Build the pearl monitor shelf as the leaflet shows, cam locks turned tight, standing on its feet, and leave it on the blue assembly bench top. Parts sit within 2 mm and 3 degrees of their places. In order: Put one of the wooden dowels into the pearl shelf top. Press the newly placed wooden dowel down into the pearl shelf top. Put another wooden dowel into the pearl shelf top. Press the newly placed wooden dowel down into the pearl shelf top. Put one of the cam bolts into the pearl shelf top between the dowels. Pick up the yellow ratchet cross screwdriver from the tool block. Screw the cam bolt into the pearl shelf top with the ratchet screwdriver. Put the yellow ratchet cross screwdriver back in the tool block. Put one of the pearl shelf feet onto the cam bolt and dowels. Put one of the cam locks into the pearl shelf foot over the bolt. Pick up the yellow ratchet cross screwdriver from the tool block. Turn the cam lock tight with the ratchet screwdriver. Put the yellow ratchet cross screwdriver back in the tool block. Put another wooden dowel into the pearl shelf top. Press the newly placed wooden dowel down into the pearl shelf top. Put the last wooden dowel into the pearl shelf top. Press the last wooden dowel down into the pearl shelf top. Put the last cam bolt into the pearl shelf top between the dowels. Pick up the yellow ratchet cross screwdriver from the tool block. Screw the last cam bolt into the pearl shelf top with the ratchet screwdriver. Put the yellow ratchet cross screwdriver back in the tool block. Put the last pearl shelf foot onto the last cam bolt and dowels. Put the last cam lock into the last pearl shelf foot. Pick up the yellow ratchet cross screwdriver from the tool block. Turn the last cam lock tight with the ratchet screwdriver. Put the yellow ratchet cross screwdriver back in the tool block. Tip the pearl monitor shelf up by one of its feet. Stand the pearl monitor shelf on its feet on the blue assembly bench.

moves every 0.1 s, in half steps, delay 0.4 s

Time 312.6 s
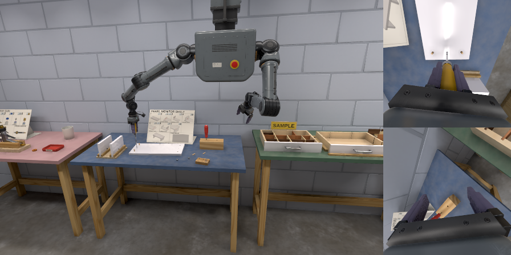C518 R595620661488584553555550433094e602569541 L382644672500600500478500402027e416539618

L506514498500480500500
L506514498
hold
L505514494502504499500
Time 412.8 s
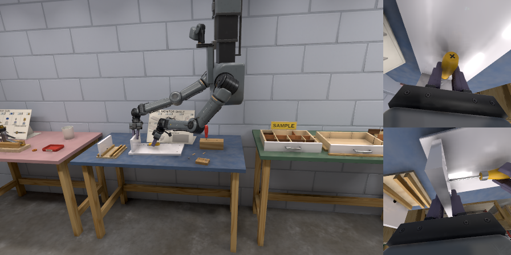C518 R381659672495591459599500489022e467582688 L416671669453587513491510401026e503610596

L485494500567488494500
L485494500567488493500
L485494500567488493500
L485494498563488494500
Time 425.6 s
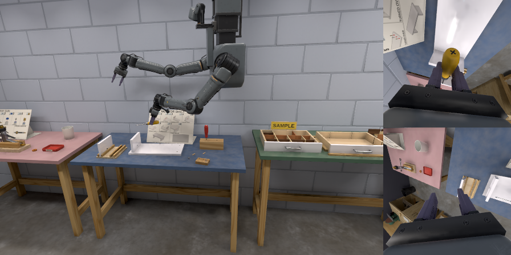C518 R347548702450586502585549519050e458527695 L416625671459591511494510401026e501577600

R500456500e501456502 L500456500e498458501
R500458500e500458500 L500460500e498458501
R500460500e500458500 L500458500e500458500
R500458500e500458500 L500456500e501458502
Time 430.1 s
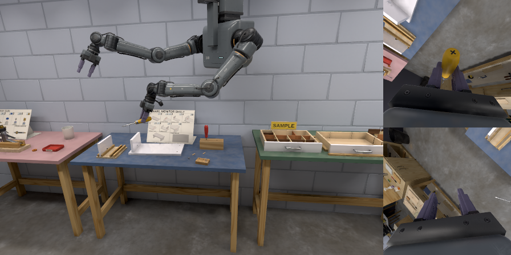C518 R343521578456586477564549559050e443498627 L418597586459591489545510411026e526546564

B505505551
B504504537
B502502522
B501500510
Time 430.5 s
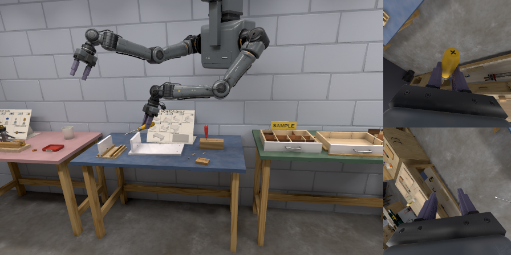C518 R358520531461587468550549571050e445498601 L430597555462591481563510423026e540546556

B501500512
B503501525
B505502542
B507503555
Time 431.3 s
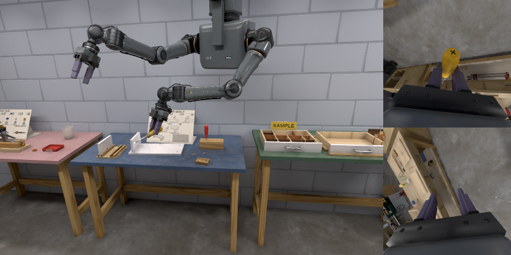C518 R380520491468586461535549580050e452498576 L446597528467591474577510437026e553546551

B506502554
B505502541
B503501526
B501500511
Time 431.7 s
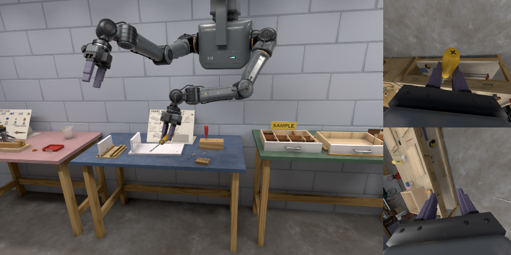C518 R409520455477587456519549585050e463498553 L467597504473591468588510453026e567546548

hold
hold
hold
hold
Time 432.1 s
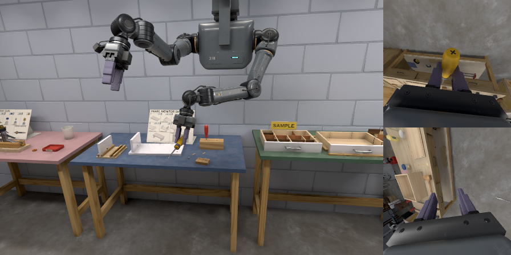C518 R432520435483586453507549587050e473498539 L483597491477591465593510465026e577546548

R500500500 L506504519501498502500
L514508540502496506500
L523514564502494508500
L531518583503492510500
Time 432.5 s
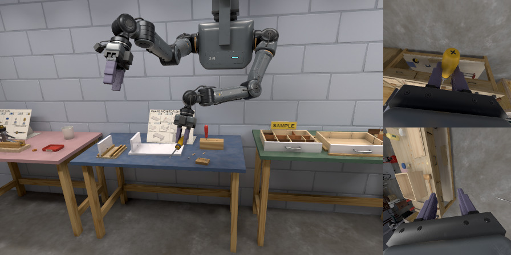C518 R432520435483586453507549587050e473498539 L483597491477591464593510465026e577546548

L534520598506490513500
L537522604508488512500
L536522606510488512500
L536524606512490511500
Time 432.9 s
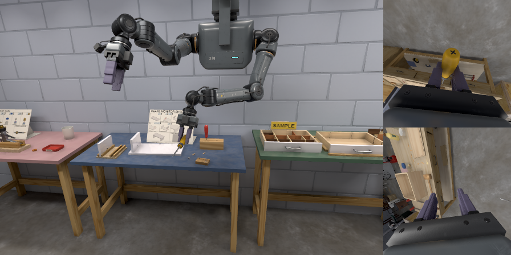C518 R432520434483586453507549587050e473498539 L486599499475590465594513468026e582551553

L538524607514490511500
L538522607514490511500
L537522608517490509500e558514541
L537524608519490509500e554510547
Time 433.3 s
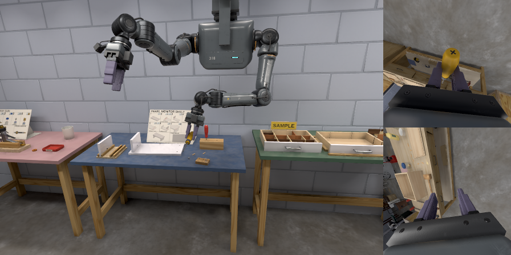C518 R432520434483586453507549587050e473498539 L494603522470589467594524477026e597561564

L537524608521492508500e552508555
L537524610523492508500
L538522607525492505500
L539522609526492505500
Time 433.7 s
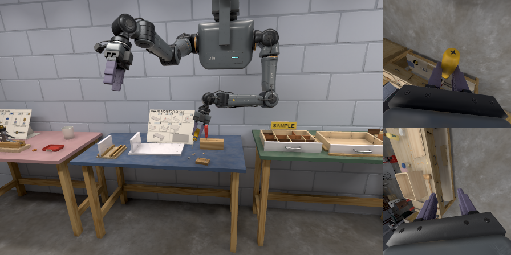C518 R433521434483586453507549587050e473498539 L503608546465590475594533488026e611565574

L538522612528492504500
L538522612530492503500e540488590
L538522612532492503500e534482600
L540522611534494502500e528474608
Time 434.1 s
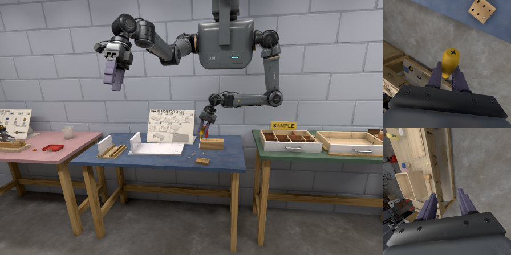C518 R433520434483586453507549587050e473498539 L511613570461591488592539501026e623567587

L540520613536494502500e517466612
L540520611537494499500e505460609
L538520614539496497500e491456603
L538518614541496496500e482456593
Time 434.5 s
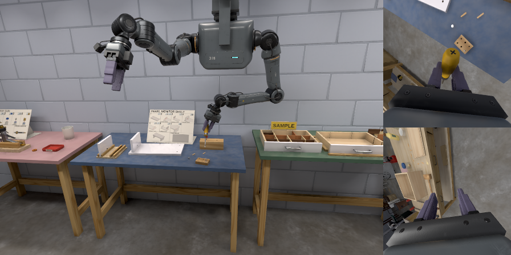C518 R432520434483586453507549587050e473498539 L520618595459591507590540516026e632564607

L540518613543496496500e472460579
L540518613544498495500e465468563
L540516613546498494500e459476546
L540516611548500492500e460488527
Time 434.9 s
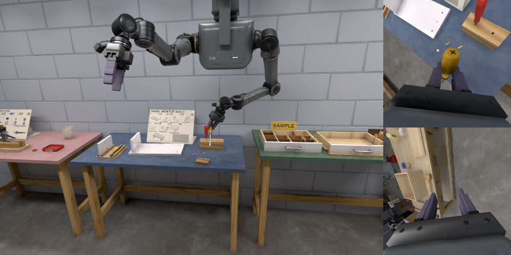C518 R433520434483586453507549587050e473498539 L529623620458585531589533530026e634556631

L537514604546502493500
L532510593542502494500
L524508568532502495500
L515506542522502496500
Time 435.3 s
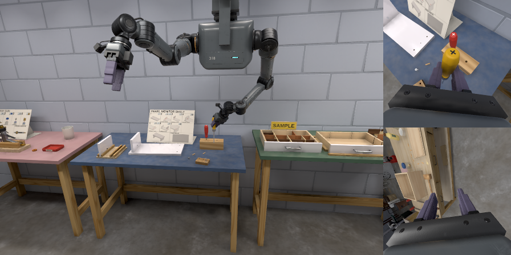C518 R432520434483586453507549587050e473498539 L538627645460572557589517542026e627548646

L508504519
hold
L502500499500500500500
L499500498
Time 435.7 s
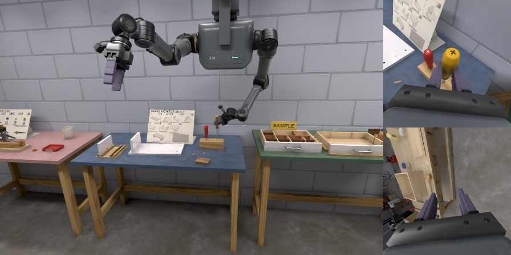C518 R433521435483586453507549587050e473498539 L546629666463553576590499544026e621548647

L499502498
L498510499496500501500
L497520497495500504500
L499522498495502504500
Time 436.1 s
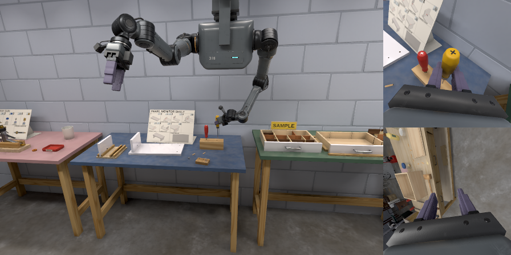C518 R432520434483586453507549587050e473498539 L547629668464550579590496543026e620549646

L499518498
L500516500
L500518500
L502518499
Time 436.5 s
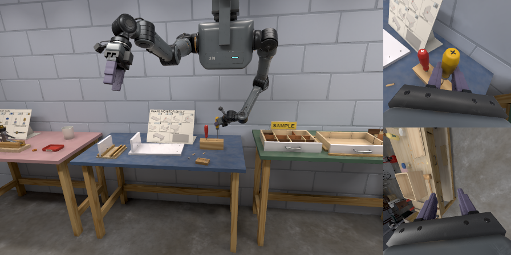C518 R432521434483586453507549587050e473498539 L546632668464551578590499543026e621549646

L502514499
hold
hold
hold
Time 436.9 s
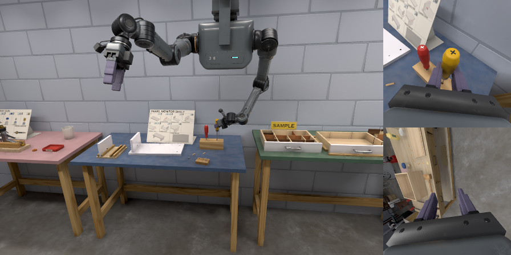C518 R432520434483586453507549587050e473498539 L546636668463552577591500543026e621551644

L502516501
L502532501499500498500
L504542501
L504544501499500496500
L504536501
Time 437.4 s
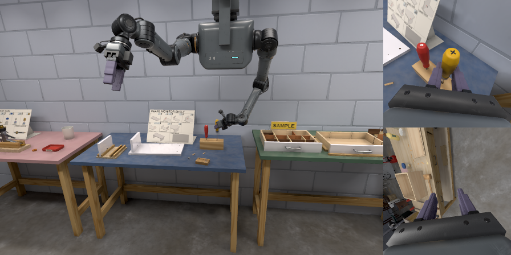C518 R432520434483586453507549587050e473498539 L546638668463552577591500542026e620552643

L504526501
L504516501
hold
hold
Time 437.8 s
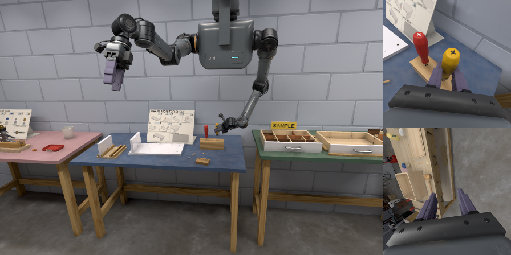C518 R432520434483586453507549587050e473498539 L546646668463552577590501543026e618555638

L502500499500500500500
hold
hold
hold
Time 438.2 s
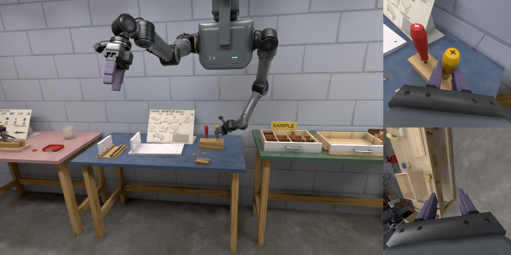C518 R432520434483586453507549587050e473498539 L546649668463552577590500543026e617556636

L500500500500500500500
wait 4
Re497508503
Re490520507
Re484524509
Re482522510
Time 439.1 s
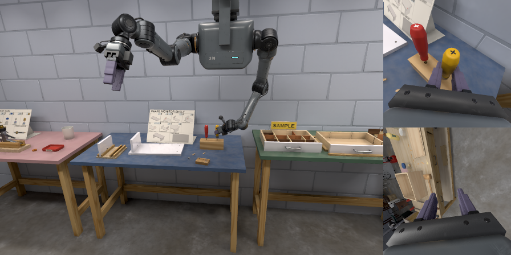C518 R432520434483586453507549587050e473498539 L546649668463552577590501543026e617556636

Re484518509
Re483512507
hold
Re485504505
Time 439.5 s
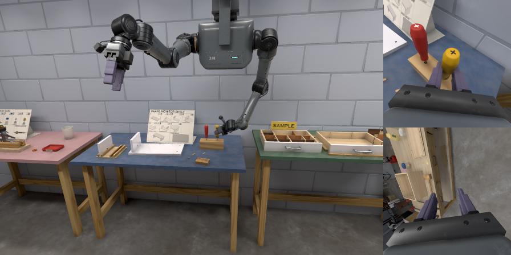C518 R433520434483586453507549587050e471501540 L546649668463552577590501543026e617556636

Re479500506
hold
R501502504500500500474e487500504 L500500500500500500524
R505514517498498501500e489532512
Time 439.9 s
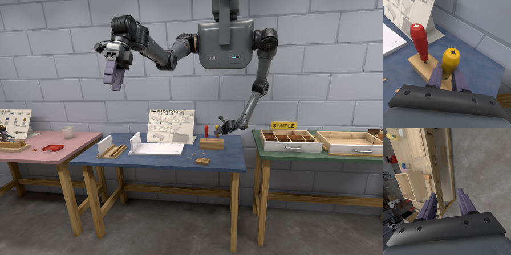C518 R433520434483586453507549587050e468504541 L546649668463552577590501543026e617556636

R509526537499494502500
R517544557500492506500
R522556573498492509500
R523566585498490509500
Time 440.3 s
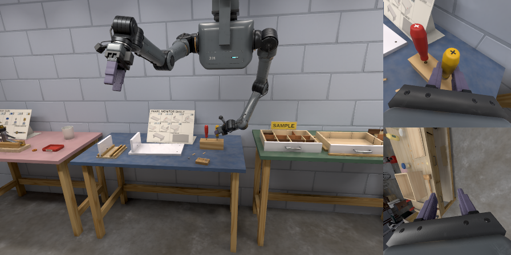C518 R433521435482586453507549587050e464504543 L546649668463552577590501543026e617556636

R525568591500488508500
R525568591500488508500
R527570590502490508500 L503498495
R528570592504490505500 L512490484499500498500
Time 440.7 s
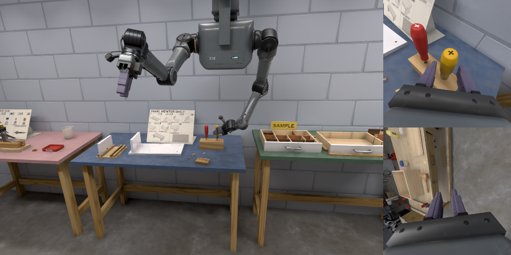C518 R437531449480585450499551586024e466524550 L546649668463552577590501543050e617556636

R528568592504488505500 L520482469
R527570590506488507500 L526472455
R528570592508488506500 L526468448
R528570592507490504500 L520474456501500498500
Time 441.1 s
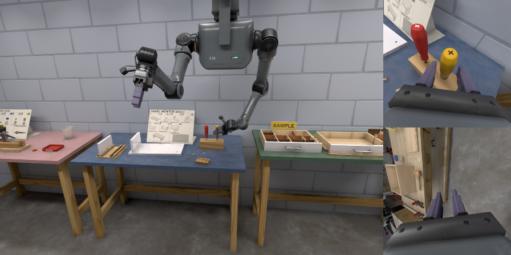C518 R443546469479583449489550586024e473546566 L546649667463552577590501543050e617556636

R528570592507490502500 L512482471
R526568593509488502500e543530594 L506492486
R528570592511488503500e543522594 L503498497
R528570592511488503500e543514589
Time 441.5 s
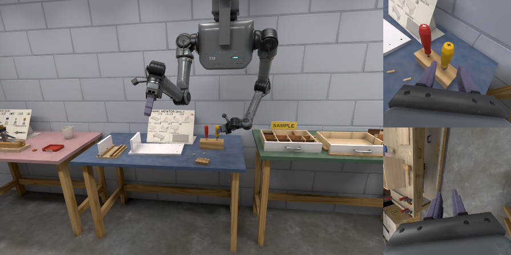C518 R449561489480585450479546586024e483559585 L552643657464553577590500543050e621555637

R528568592511488501500e543508589
R528568592512488498500e543500589
R528570592514488498500e542494585
R528570594514488498500e539490580
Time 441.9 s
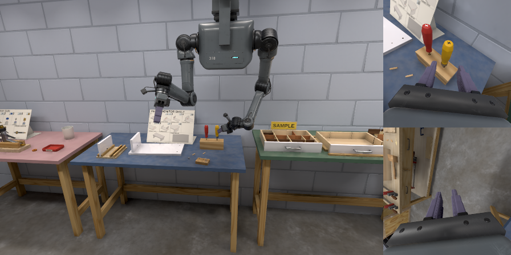C518 R455576510482587455471539587024e492566605 L553641654464553577590499543050e621556636

R530568593514486498500
R528568594516486497500
R528568594515488495500
R530568593517486495500
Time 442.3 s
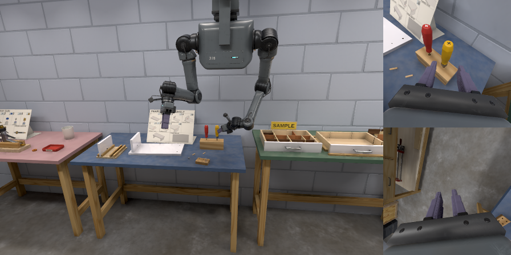C518 R461592530487591461463531587024e502567625 L553641654464553577590499543050e621556636

R531570595519486492500
R528568594519486492500
R531568595519486492500
R529568596520486490500e510478547
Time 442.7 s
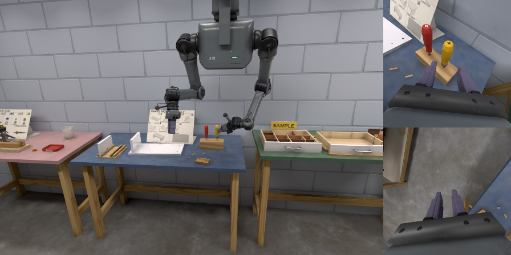C518 R468607551493595471454523586024e508563643 L553641655464553577590499543050e621556636

R529568596520488490500e516478533
R533568595521486487500e509482529
R529566598521486487500e499486523
R529566596523486485500e495492518
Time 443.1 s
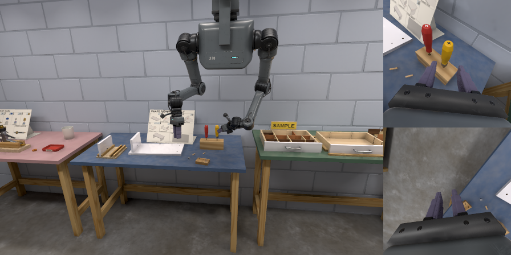C518 R474622573501599485446513583024e510557656 L553641655464553577590499543050e621556636

R531566597523486485500e493494512
R533564595524486482500e489498512
R531564597524486482500e484502503
R529564596524486482500e480506497
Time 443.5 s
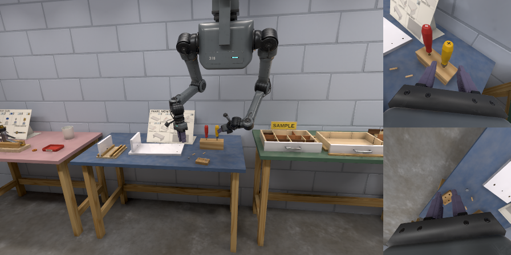C518 R481637594511599501439506579024e511553663 L553641655464553577590499543050e621556636

R531562595525486480500e477510492
R528556588523488480500e471512488
R522548575520490484500e471512488
R517534557515492487500
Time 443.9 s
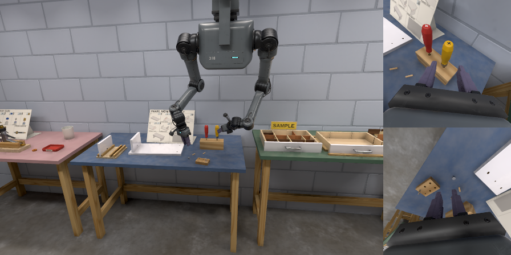C518 R488652616523595521431501572024e508552666 L553641654464553577590499543050e621556636

R510520534510496491500
R505510515505498496500
hold
L500500500
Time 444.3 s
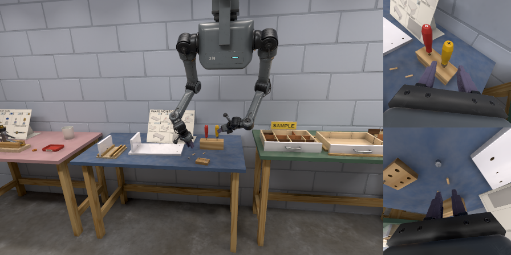C518 R494663634533586538425500566024e502555664 L553641655464553577590499543050e621556636

hold
R502506499
R505526503
R507544504
R508554506
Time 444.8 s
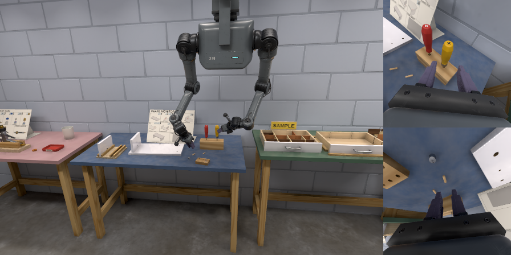C518 R495665637535584542424500565024e500556663 L553641655464553577590499543050e621556636

R509556508498500499500
R506544507
R503526503
hold
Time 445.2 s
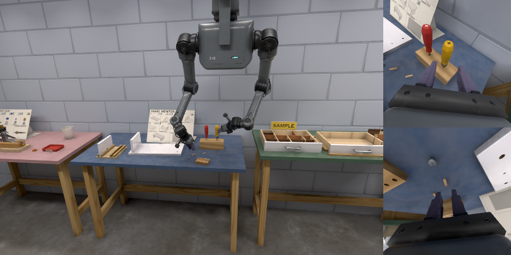C518 R496671638535584542424499565024e496557662 L553641654464553577590499543050e621556636

R501502502
hold
R500500500500500500476
hold
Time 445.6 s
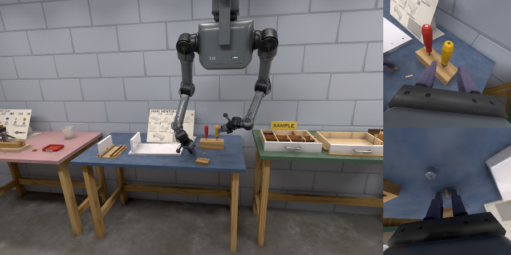C518 R498680639536584541424501565024e491559657 L553641654464553577590499543050e621556636

hold
hold
hold
hold
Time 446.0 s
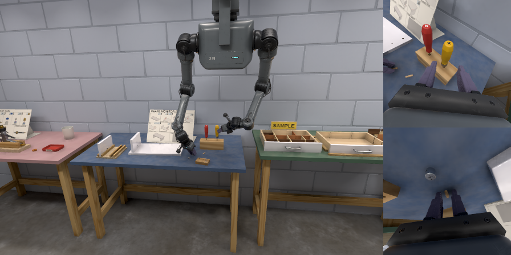C518 R498681639536584541424501565024e491559657 L553641654464553577590499543050e621556636

hold
hold
R500480500e517492514
R499460502503500503500e527486527
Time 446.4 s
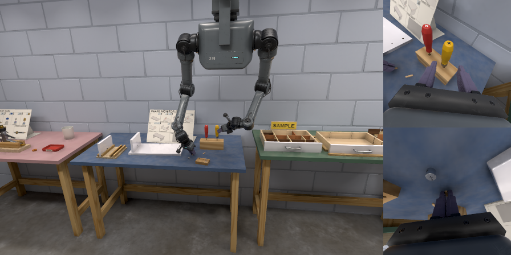C518 R498681639536584541424501565006e491559657 L553641654464553577590499543050e621556636

R496452507508508512500
R492450509515520521500
R486462517522530531500
R484478522525538541500
R480484525524540547500
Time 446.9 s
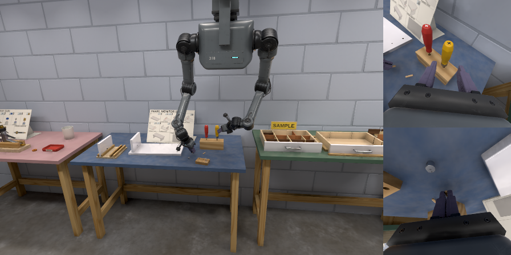C518 R498675639534584542424498565006e494558660 L553641654464553577590499543050e621556636

R476486526524540547500
R475488526523540548500
R473490529519540551500
R474492531517540551500
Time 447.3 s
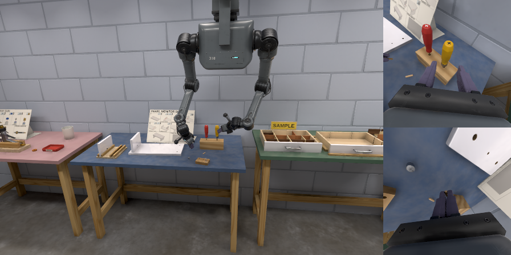C518 R495668643523584549447469579006e499553667 L553641654464553577590499543050e621556636

R474494531515538552500
R474498531514538552500
R472502531514538552500
R472504531512536553500
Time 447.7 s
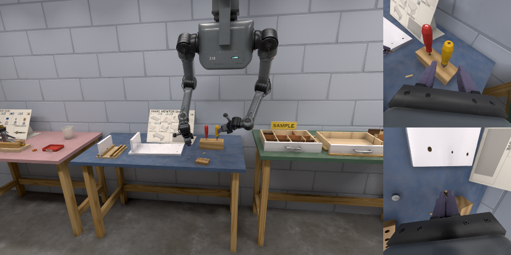C518 R489665649508581558490443582006e496550672 L553641654464553577590499543050e621556636

R473506529508534556500
R475508528506534557500
R477510528506532557500
R478514525505530557500
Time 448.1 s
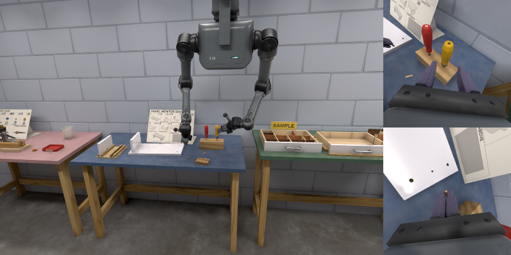C518 R483665656495575566537440571006e489550673 L553641655464553577590499543050e621556636

R478514523503530558500e506528457
R482512518503526551500e512526455
R489512512501520544500e511522459
R490508509500514534500
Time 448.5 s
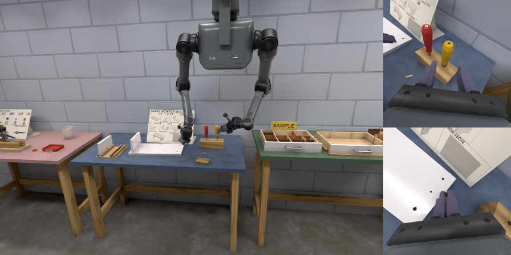C518 R478667663482566573575462554006e484552668 L553641654464553577590499543050e621556636

R496506507500508521500
R499502502501504510500
hold
R500500500
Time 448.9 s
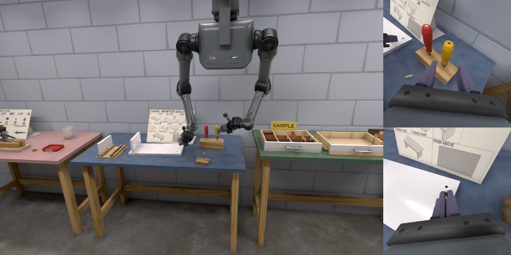C518 R474670667472557578592494538006e485558659 L553641654464553577590499543050e621556636

hold
R499500504
R494502516
R490504530
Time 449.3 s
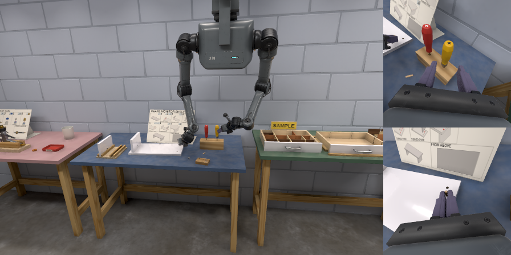C518 R473670667471554579594500535006e486559656 L553641654464553577590499543050e621556636

R487506539
R486508538
R489510526
R496512514
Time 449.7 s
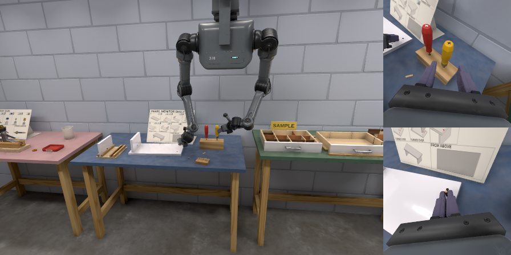C518 R472671670471554579594500535006e486559657 L553641654464553577590499543050e621556636

R499514504
R501514502
R500514500
R499516498498498499510
